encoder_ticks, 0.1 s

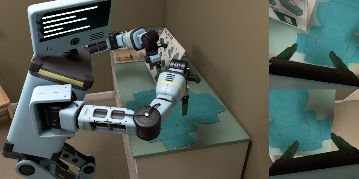R joints 114 26 -71 84 84 -99 48, 579 -120 176, 6 9 -99, 16 -98 -8, 110. L joints 114 38 -71 99 81 -104 67, 546 199 189, 14 2 -99, 15 -99 0, 110. Torso joints 387. Base. Camera 232 -1115 918, 12 84 -53, 98 -17 -5
3342,2342,1235,3008,3002,918,2595,110,3346,2482,1243,3180,2974,864,2812,110,387,0,0,2048

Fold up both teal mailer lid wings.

3366,2309,1215,2991,2972,910,2616,110,3346,2482,1243,3180,2974,865,2811,110,387,0,0,2048
